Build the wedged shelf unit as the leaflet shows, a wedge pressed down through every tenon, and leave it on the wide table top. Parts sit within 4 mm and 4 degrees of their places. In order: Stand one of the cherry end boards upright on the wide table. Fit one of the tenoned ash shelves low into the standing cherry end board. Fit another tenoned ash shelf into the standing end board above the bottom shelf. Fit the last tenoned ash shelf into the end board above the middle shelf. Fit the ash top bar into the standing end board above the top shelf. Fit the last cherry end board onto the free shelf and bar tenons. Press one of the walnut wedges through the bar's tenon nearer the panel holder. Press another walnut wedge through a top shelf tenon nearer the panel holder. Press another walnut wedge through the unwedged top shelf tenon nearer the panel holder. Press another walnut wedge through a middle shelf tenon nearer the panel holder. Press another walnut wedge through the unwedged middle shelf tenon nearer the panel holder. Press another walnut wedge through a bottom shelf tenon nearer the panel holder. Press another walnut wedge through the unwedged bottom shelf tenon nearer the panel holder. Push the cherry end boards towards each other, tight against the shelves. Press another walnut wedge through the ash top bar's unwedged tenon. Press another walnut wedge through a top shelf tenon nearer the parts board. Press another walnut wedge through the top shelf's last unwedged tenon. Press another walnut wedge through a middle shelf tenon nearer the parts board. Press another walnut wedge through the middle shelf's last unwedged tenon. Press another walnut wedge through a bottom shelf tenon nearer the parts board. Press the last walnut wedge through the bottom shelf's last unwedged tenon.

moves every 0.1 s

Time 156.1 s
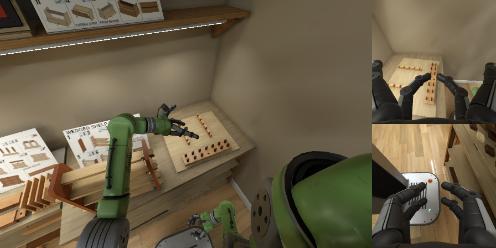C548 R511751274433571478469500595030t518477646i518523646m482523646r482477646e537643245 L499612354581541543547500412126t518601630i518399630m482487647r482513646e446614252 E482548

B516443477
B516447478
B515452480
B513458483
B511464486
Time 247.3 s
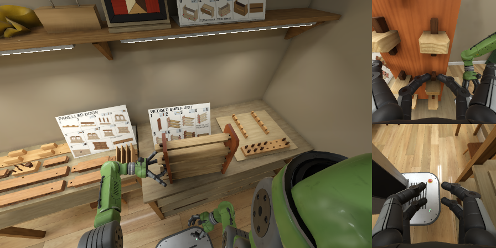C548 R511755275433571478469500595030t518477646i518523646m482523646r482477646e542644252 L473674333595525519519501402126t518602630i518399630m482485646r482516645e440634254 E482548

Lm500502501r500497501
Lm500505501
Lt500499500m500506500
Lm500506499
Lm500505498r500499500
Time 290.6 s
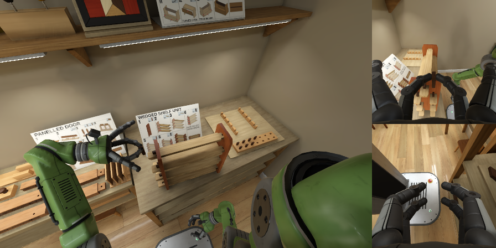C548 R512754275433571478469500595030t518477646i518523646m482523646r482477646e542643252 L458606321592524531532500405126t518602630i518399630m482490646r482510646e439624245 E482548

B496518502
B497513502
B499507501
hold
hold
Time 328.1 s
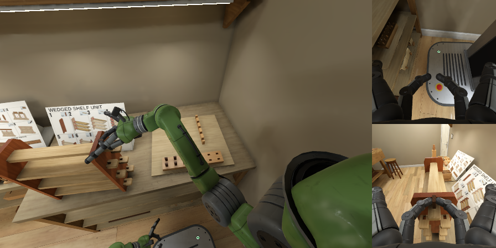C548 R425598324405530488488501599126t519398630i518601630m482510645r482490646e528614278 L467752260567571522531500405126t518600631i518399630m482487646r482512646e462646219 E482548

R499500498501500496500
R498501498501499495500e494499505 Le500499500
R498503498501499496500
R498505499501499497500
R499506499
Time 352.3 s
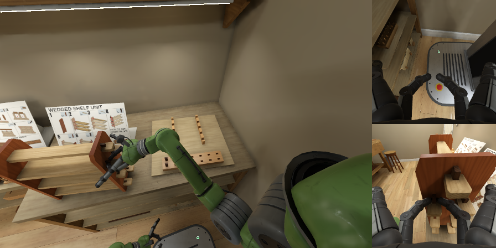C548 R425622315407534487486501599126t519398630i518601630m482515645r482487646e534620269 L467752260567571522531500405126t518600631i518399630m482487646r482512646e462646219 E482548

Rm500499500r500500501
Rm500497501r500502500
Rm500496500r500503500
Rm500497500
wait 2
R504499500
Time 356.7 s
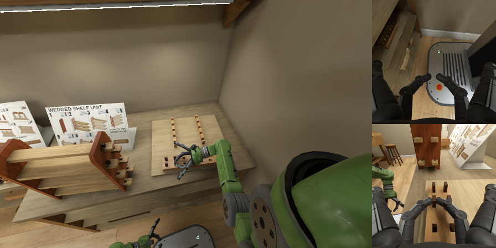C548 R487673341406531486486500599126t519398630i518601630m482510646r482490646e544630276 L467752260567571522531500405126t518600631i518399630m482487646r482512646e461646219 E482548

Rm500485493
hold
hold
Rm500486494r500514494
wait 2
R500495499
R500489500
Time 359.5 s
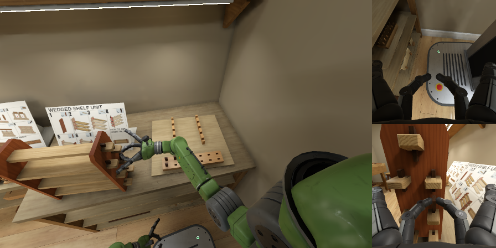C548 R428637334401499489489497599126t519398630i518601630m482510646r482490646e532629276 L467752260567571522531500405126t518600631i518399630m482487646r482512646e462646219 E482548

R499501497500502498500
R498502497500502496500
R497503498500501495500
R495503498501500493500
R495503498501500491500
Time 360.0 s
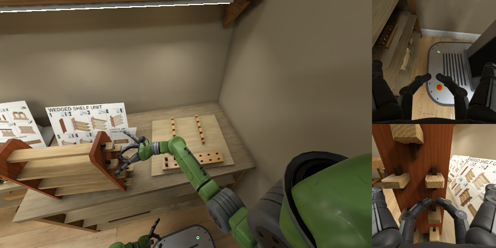C548 R426638333401507491491498600126t519398630i518601630m482510646r482490646e532627275 L467752260567571522531500405126t518600631i518399630m482487646r482512646e462646219 E482548

R495503499501500491500
R496503499501500492500
R497502499501500494500
R498501499501500496500
hold
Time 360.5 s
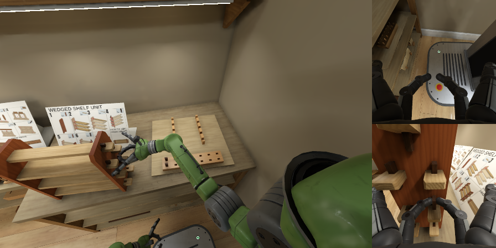C548 R424640333403520491490497599126t519398630i518601630m482510646r482490646e531625276 L467752260567571522531500405126t518600631i518399630m482487646r482512646e462646219 E482548

R500499499500500499500
hold
hold
R500500499500500498500
R499500499500500497500
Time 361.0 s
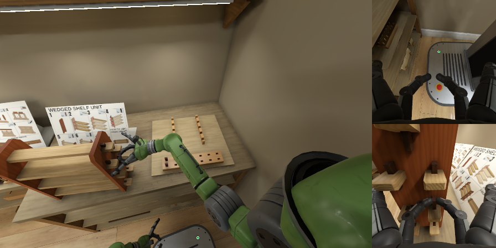C548 R424641332403523491490498599126t519398630i518601630m482510646r482490646e531625276 L467752260567571522531500405126t518600631i518399630m482487646r482512646e462646219 E482548

R499501499500500497500
R499503499500500497500
R499506499
R500507499
R501508499500501501500
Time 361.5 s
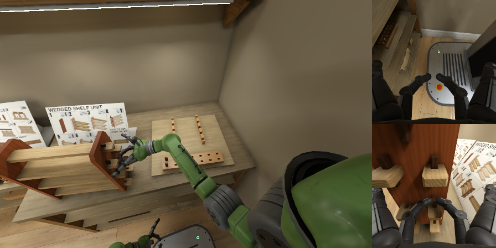C548 R423643332404526491490498599126t519398630i518601630m482510646r482490646e530624277 L467752260567571522531500405126t518600631i518399630m482487646r482512646e462646219 E482548

R501508500
R500507499500500501500
R500504499
R501502499
hold
hold
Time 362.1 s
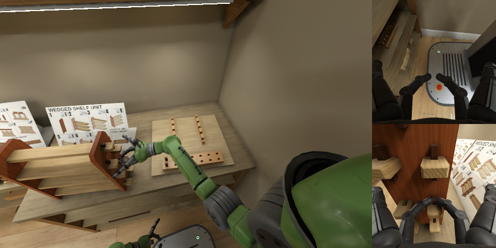C548 R423646332403524491491498600126t519398630i518601630m482510646r482490646e530626277 L467752260567571522531500405126t518600631i518399630m482487646r482512646e462646219 E482548

hold
Rm500506500r500494500
Rm500508500r500492500
Rm500507499r500493499
Rm500504500r500496500
Rm500499501r500501501
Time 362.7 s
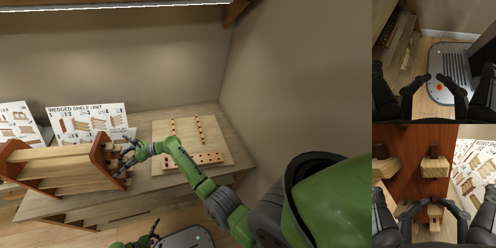C548 R423646332403525491491498600126t519398630i518601630m482517645r482483645e530626276 L467752260567571522531500405126t518600631i518399630m482487646r482512646e462646219 E482548

Rm500497501r500503501
Rm500496501
Rr500503500
hold
hold
R504499500
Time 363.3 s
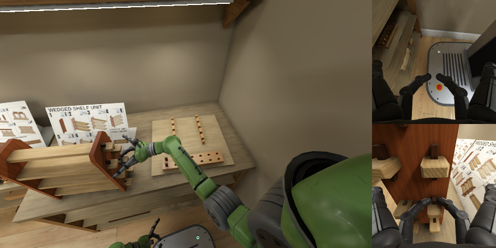C548 R423646332403525491491498600126t519399630i518601630m482513647r482487646e530626276 L467752260567571522531500405126t518600631i518399630m482487646r482512646e462646219 E482548

R510498501
R522497502
R533497505
R545502510500499499500
R553508516499498498500e511496501
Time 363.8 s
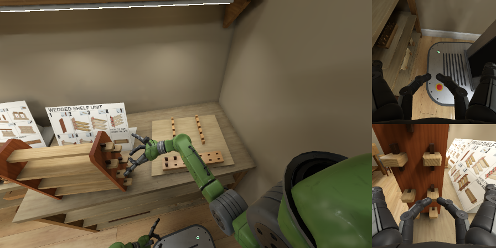C548 R434646334404525491491498600126t519398630i518601630m482513647r482487646e535626274 L467752260567571522531500405126t518600631i518399630m482487646r482512646e462646219 E482548

R557515521498498497500
R560519523498498497500
R563520521499497497500
R564518518
R562517514501498499500
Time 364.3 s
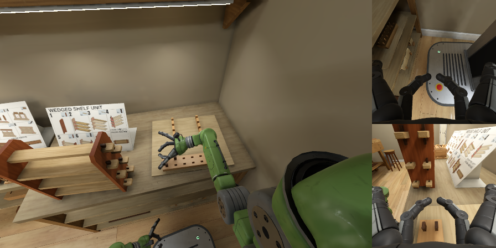C548 R470656346405529487487501599126t519398630i518601630m482513647r482487646e541626279 L467753260567571522531500405126t518600631i518399630m482487646r482512646e461646219 E482548

R558519510
R544521507501499499500
R528523504
R514519501
R504513500
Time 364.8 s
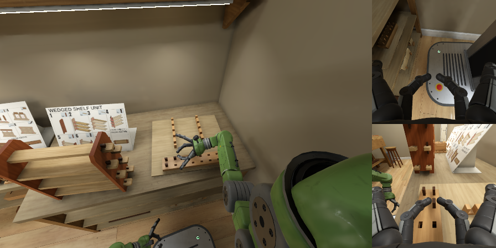C548 R490667350405529486485500599126t519398630i518601630m482513647r482487646e545627285 L467753260567571522531500405126t518600631i518399630m482487646r482512646e461646219 E482548

R500506499
hold
hold
R496502498500500499500
R492506498
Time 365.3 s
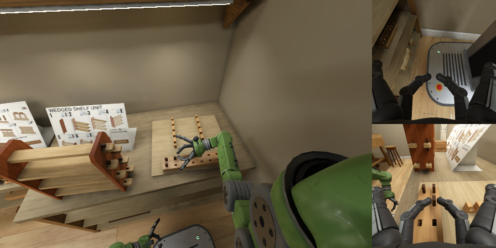C548 R489669350406530486485500599126t519398630i518601630m482513647r482487646e545628285 L467753260567571522531500405126t518600631i518399630m482487646r482512646e461646219 E482548

R491508498501500499500
R492509498
R495508498500500499500
R497506499
R499503498
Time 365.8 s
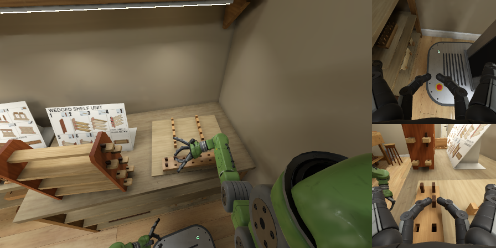C548 R486674349406532486485500599126t519398630i518601630m482513647r482487646e544629285 L467753260567571522531500405126t518600631i518399630m482487646r482512646e461646219 E482548

hold
hold
hold
Rm500490496r500510497
hold
Rm500489496r500511496
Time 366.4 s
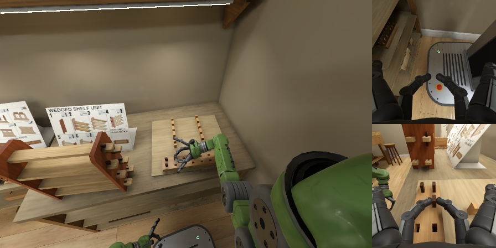C548 R486674349406532486485500599126t519398630i518601630m482511646r482489646e544629285 L467753260567571522531500405126t518600631i518399630m482487646r482512646e461646219 E482548

Rm500486494r500514494
hold
hold
hold
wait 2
R500495499
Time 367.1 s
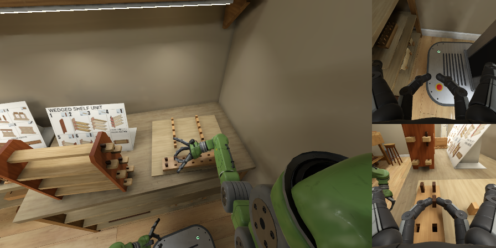C548 R486674349406532486485500599126t519398630i518601630m482510646r482490646e544629285 L467753260567571522531500405126t518600631i518399630m482487646r482512646e461646219 E482548

R499489499
R496481499500501502500
R489474497501501503500
R473470491501502505500
R457469485502502508500
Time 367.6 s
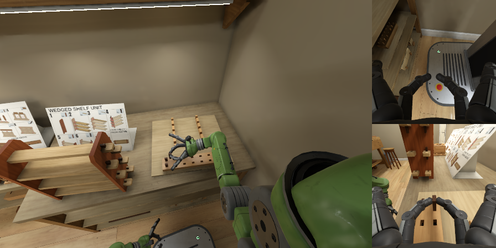C548 R477661347404527489488498599126t519398630i518601630m482510646r482490646e543627280 L467753260567571522531500405126t518600631i518399630m482487646r482512646e461646219 E482548

R449469477501502510500
R447468470500501510500
R449468464500500509500
R452468459499500510500
R457468456498500510500
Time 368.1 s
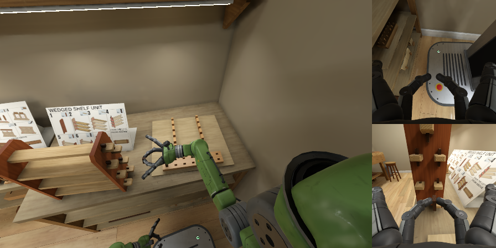C548 R450644329401511490489497599126t519398630i518601630m482510646r482490646e541628266 L467753260567571522531500405126t518600631i518399630m482487646r482512646e461646219 E482548

R461470457499499509500
R466480466499499507500
R469490478
R475497488
R480501495500500501500
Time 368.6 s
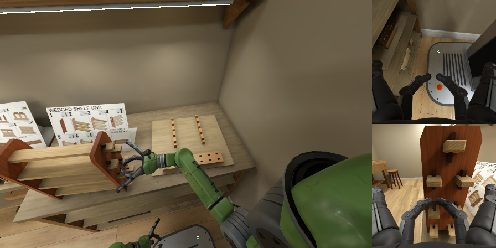C548 R434636316401503489489497599126t519398630i518601630m482510646r482490646e542628261 L467753260567571522531500405126t518600631i518399630m482487646r482512646e461646220 E482548

R487502498
R493502499
R497501499
hold
hold
R501500499499500501500
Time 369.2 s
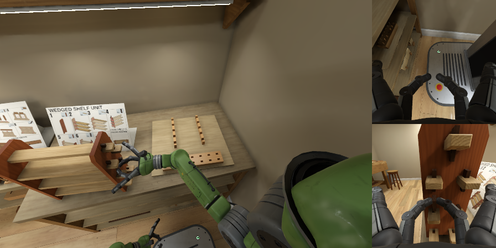C548 R430637316401502489489497599126t519398630i518601630m482510646r482490646e540628263 L467753260567571522531500405126t518600631i518399630m482487646r482512646e461646220 E482548

R500501499498499501500
R498502499498499498500
R496503499499500495500
R495503499500500493500
R495503499501500492500e498492502
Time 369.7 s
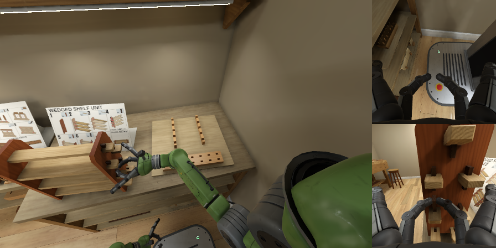C548 R429638316401506488488500599126t519398630i518601630m482510646r482490646e539628264 L467753260567571522531500405126t518600631i518399630m482487646r482512646e461646219 E482548

R495503498501500491500e497490502 Le502501498
R495503498501500491500
R497502499501500493500
R498500500501500495500
hold
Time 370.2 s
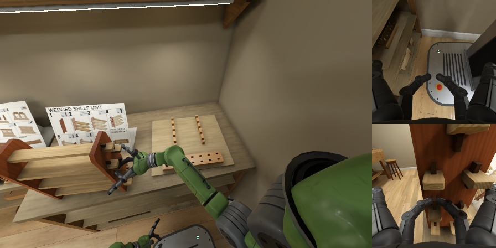C548 R426640315403521488488500599126t519398630i518601630m482510646r482490646e538624265 L467752260567571522531500405126t518600631i518399630m482487646r482512646e461646219 E482548

R500500499
hold
hold
R499500499501500499500
R499500499501500497500
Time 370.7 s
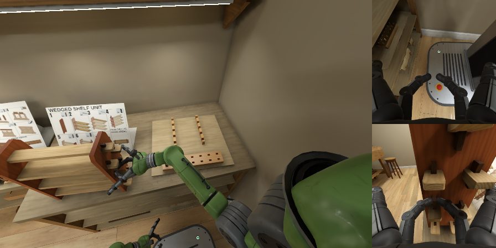C548 R426641315403523489488500599126t519398630i518601630m482510646r482490646e538623265 L467753260567571522531500405126t518600631i518399630m482487646r482512646e461646219 E482548

R498501499501500496500
R498503499501500496500
R498506499i500499502
R499507499500499500500i500498502
R500509499500500501500i500499501
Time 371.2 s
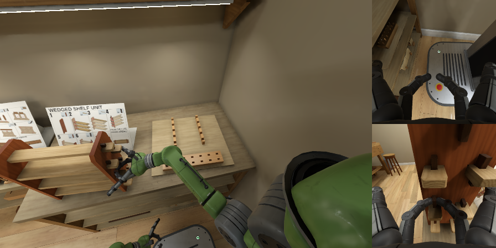C548 R425644315404527488488500599126t519398630i518600631m482510646r482490646e537623266 L467753260567571522531500405126t518600631i518399630m482487646r482512646e462646219 E482548

R501509500500500502500
R501507500i500501499
R501505499
R500502499
hold
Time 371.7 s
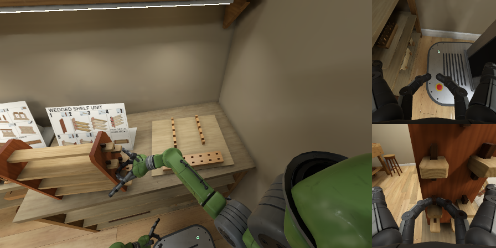C548 R425647315404525488488500599126t519398630i518601630m482510646r482490646e537625266 L467753260567571522531500405126t518600631i518399630m482487646r482512646e462646219 E482548

hold
Rm500504500r500496500
Rm500507500r500493500
Rm500507499r500492499
Rm500506500r500494500
Rm500500501r500500501
Rm500497501r500503501
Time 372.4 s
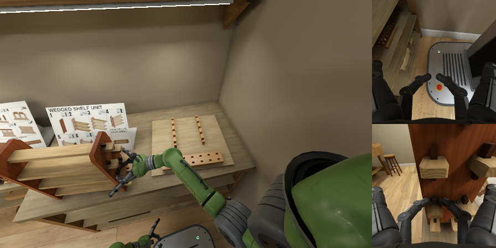C548 R425647315404525488488500599126t519399630i518601630m482518646r482483646e537625266 L467753260567571522531500405126t518600631i518399630m482487646r482512646e461646219 E482548

Rm500496501r500504501
hold
Rm500498500
Rr500501500
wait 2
R505499500
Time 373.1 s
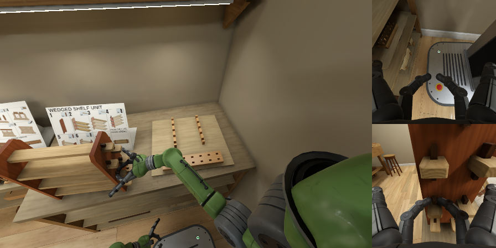C548 R425647315404525488488500599126t519398630i518601630m482513646r482487646e537625266 L467753260567571522531500405126t518600631i518399630m482487646r482512646e462646219 E482548

R512498501
R525497504
R537499508
R546506517499499499500
R552514526499499497500
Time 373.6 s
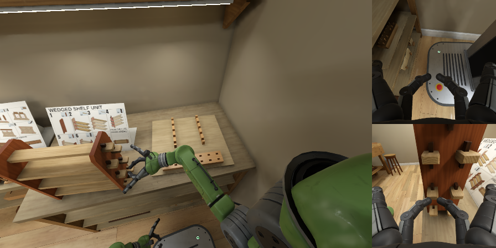C548 R438647318404526488488500599126t519398630i518601630m482513646r482487646e541624262 L467753260567571522531500405126t518600631i518399630m482487646r482512646e461646219 E482548

R556521532499499496500
R558524534499499497500
R559523532500499498500
R558523528501499498500
R545524519
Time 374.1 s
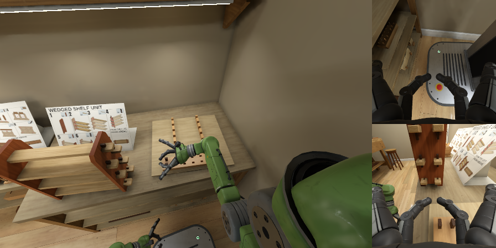C548 R468658334405529487486501599126t519398630i518601630m482513646r482487646e542626270 L467753260567571522531500405126t518600631i518399630m482487646r482512646e462646219 E482548

R529525511501499499500
R514521505
R505514501
R501507499
hold
